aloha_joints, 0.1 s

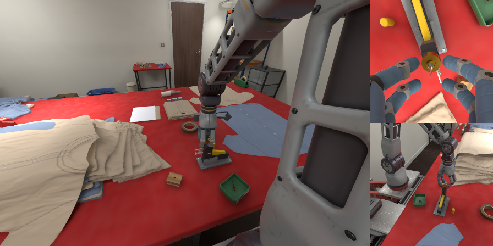R joints 6 8 125 0 47 -169, 706 -40 150, 0 0 -100, -96 29 0, 31, tips 18 -23 146, 18 24 146, -18 23 147, -18 -23 146. Torso joints 336. Base. Camera 321 165 527, 80 -23 -55, -28 -96 0
[0.100, 0.147, 2.179, 0.000, 0.820, -2.948, 0.25, 0.018, -0.023, 0.146, 0.018, 0.024, 0.146, -0.018, 0.023, 0.147, -0.018, -0.023, 0.146, 0.336, 0.000, 0.000, 0.000]

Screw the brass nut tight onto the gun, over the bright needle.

[0.101, 0.147, 2.179, 0.000, 0.820, -2.946, 0.17, 0.018, -0.017, 0.146, 0.018, 0.018, 0.146, -0.018, 0.018, 0.147, -0.018, -0.017, 0.146, 0.336, 0.000, 0.000, 0.000]
